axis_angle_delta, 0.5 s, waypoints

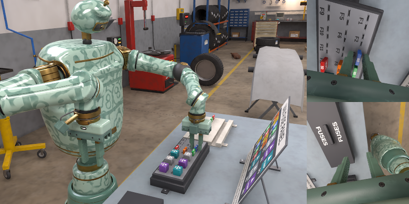R 355 -384 222, -1 0 -100, -100 -7 1, 40. L 509 79 69, 0 1 -100, 100 1 0, 22. Base. Camera 819 -911 618, -43 84 -32, 90 45 -3

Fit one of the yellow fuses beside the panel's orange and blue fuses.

right position: 0.0 0.1 0.0
left position: -0.3 2.2 3.5; rotation: 0.48 0.82 0.31 0.5
base: 0.0 0.0 0.0
